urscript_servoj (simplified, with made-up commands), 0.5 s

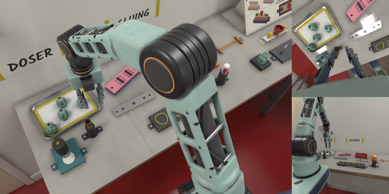R joints -6 28 9 97 -4 56 27, 520 111 155, -1 1 -100, -18 -98 -1, 40. Torso joints 330. Base. Camera 37 204 906, 45 -29 -84, -52 -85 1
servoj([-0.1047, 0.4883, 0.1498, 1.6953, -0.0739, 0.9713, 0.4651])
rq_move(181)
set_torso([0.330])
set_base([0.000, 0.000, 0.0000])

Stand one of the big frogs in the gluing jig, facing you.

servoj([-0.2607, 0.7766, 0.1302, 1.3382, -0.0950, 1.0318, 0.6436])
